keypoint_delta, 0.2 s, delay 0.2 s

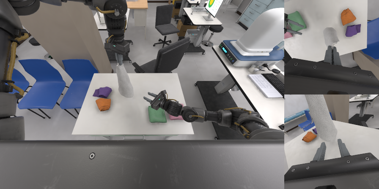R 38 577 351, -72 33 61, 65 0 76, 39. L -127 361 445, -8 100 -5, -87 -5 48, 3. Base. Camera 1542, 0 85 53, 100 0 0

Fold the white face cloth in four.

R501500493506500511511500507 L496500504524501487520498502 B500500500
